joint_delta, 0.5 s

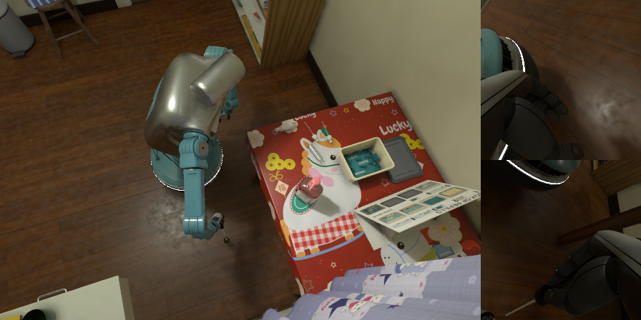R joints 62 72 -121 83 39 24 -30, 305 -426 324, 25 -14 -96, 9 99 -12, 5, tips 15 36 124, 21 55 126, 4 56 125. L joints 28 46 -78 82 48 -46 -123, 194 302 230, 24 5 -97, 94 22 24, 42, tips 15 -18 124, 21 -75 125, 4 -75 125. Torso joints 19. Base. Camera 419 -721 2061, -3 38 -93, 99 16 3

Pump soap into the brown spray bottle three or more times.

R464514533523530507449495t500513496i499490496m500493497 L503497494496496497489501t500500500i500500500m500500500 B500500500
